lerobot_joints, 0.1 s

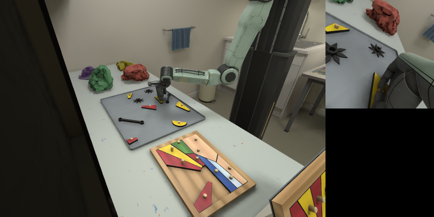R joints 29 7 92 -39 -91 78, 432 -337 11, -1 -3 -100, -35 -94 3, 0, tips 23 41 128, 25 67 130, 8 52 87, -13 49 77. Torso joints 706. Base. Camera 940 547 566, -44 -73 -53, -85 52 -2
{"j1.pos": 28.7, "j2.pos": 7.2, "j3.pos": 91.5, "j4.pos": -38.5, "j5.pos": -91.5, "j6.pos": 78.3, "grip.pos": 0, "thumb_x.pos": 22.6, "thumb_y.pos": 41.3, "thumb_z.pos": 128.0, "index_x.pos": 24.8, "index_y.pos": 67.4, "index_z.pos": 130.3, "middle_x.pos": 7.9, "middle_y.pos": 52.4, "middle_z.pos": 86.9, "ring_x.pos": -13.2, "ring_y.pos": 48.9, "ring_z.pos": 77.1, "t1.pos": 705.9, "forward.pos": 0.0, "left.pos": 0.0, "turn_left.pos": 0.0}

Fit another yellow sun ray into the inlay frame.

{"j1.pos": 28.7, "j2.pos": 7.2, "j3.pos": 92.0, "j4.pos": -38.5, "j5.pos": -91.8, "j6.pos": 78.0, "grip.pos": 0, "thumb_x.pos": 22.6, "thumb_y.pos": 50.3, "thumb_z.pos": 124.0, "index_x.pos": 25.8, "index_y.pos": 59.4, "index_z.pos": 126.3, "middle_x.pos": 7.9, "middle_y.pos": 52.4, "middle_z.pos": 82.9, "ring_x.pos": -13.2, "ring_y.pos": 48.8, "ring_z.pos": 74.1, "t1.pos": 706.0, "forward.pos": 0.1, "left.pos": 0.0, "turn_left.pos": 0.0}
